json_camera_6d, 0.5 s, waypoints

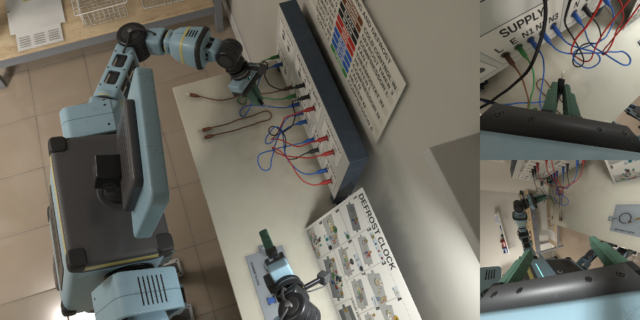R 82 225 1256, -22 -50 84, 39 74 54, 110. L 59 -200 1687, 44 60 67, -52 78 -36, 12. Base. Camera 1623, -2 -42 -91
{"right": {"position": [0.082, 0.225, 1.256], "rotation": [0.894, -0.446, -0.035, 0.392, 0.743, 0.542], "gripper": 0.110}, "left": {"position": [0.059, -0.200, 1.687], "rotation": [0.733, 0.188, -0.654, -0.519, 0.776, -0.359], "gripper": 0.012}, "base": [0.000, 0.000, 0.000]}

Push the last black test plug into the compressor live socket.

{"right": {"position": [0.083, 0.225, 1.256], "rotation": [0.894, -0.447, -0.036, 0.393, 0.743, 0.542], "gripper": 0.110}, "left": {"position": [0.099, -0.293, 1.755], "rotation": [0.846, -0.327, -0.422, 0.133, 0.894, -0.427], "gripper": 0.000}, "base": [0.000, 0.000, 0.000]}
